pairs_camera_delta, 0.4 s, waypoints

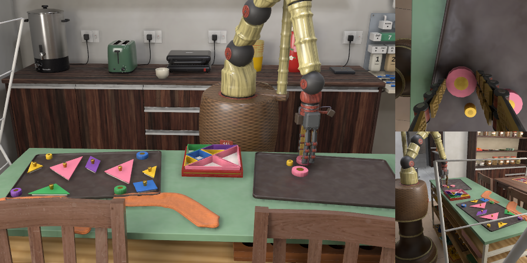R 403 87 1552, 0 93 36, 13 36 -92, 55. Base. Camera 675, 0 -93 -36

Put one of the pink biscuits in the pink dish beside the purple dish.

position x=-7 y=-30 z=-12 grip=-1 | base forward=+0 left=+0 turn_left=+0.0
